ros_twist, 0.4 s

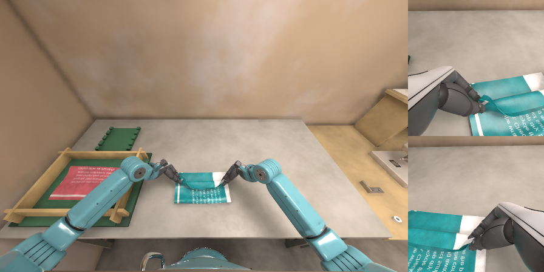R 418 -89 27, -24 64 -73, 89 -16 -43, 0, tips 7 40 125, 17 49 125, 6 45 64. L 422 113 29, -26 -63 -73, -89 -14 43, 0, tips 13 -40 125, 16 -54 126, 6 -45 62. Base. Head 0 46. Camera 134 0 611, 70 0 -72, 0 -100 0

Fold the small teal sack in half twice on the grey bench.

right_twist: {linear: {x: 0.010, y: 0.001, z: -0.010}, angular: {x: -0.02, y: 0.01, z: -0.02}}
right_gripper: {position: 0.000}
right_thumb: {thumb_x: 0.000, thumb_y: 0.000, thumb_z: 0.000}
right_index: {index_x: 0.000, index_y: 0.000, index_z: 0.000}
right_middle: {middle_x: 0.000, middle_y: 0.000, middle_z: 0.004}
left_twist: {linear: {x: 0.010, y: -0.001, z: -0.009}, angular: {x: 0.02, y: 0.02, z: 0.01}}
left_gripper: {position: 0.000}
left_thumb: {thumb_x: 0.000, thumb_y: 0.000, thumb_z: 0.000}
left_index: {index_x: 0.000, index_y: 0.000, index_z: 0.000}
left_middle: {middle_x: 0.000, middle_y: 0.000, middle_z: 0.000}
cmd_vel: {linear: {x: 0.000, y: 0.000}, angular: {z: 0.000}}
head: {pan: 0.00, tilt: 0.00}
